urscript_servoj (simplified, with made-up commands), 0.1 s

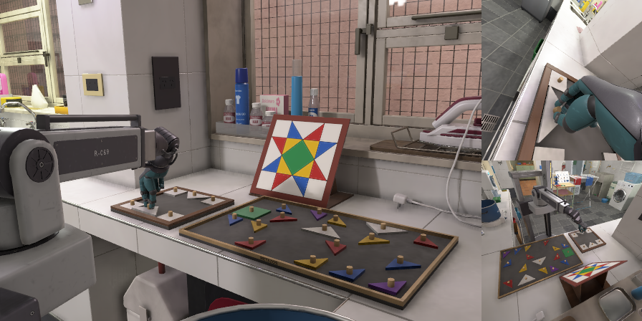R joints -6 84 44 31 -63 -62, 613 151 904, 0 -2 -100, 53 85 -2, 4, tips 15 39 122, 24 61 122, 6 53 122, -8 30 70, -17 31 63. Torso joints 666. Base. Camera -388 -659 1307, 87 44 -21, 44 -90 -3
servoj([-0.1001, 1.4589, 0.044, 0.5399, -1.1016, -1.0788])
rq_move(245)
set_thumb([0.015, 0.039, 0.122])
set_index([0.024, 0.061, 0.122])
set_middle([0.006, 0.053, 0.122])
set_ring([-0.008, 0.030, 0.070])
set_little([-0.017, 0.031, 0.063])
set_torso([0.666])
set_base([0.000, 0.000, 0.0000])

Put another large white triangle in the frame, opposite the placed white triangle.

servoj([-0.1011, 1.4507, 0.043, 0.5420, -1.0932, -1.0834])
rq_move(255)
set_thumb([0.016, 0.043, 0.120])
set_index([0.023, 0.057, 0.121])
set_ring([-0.008, 0.030, 0.069])
set_little([-0.017, 0.031, 0.064])
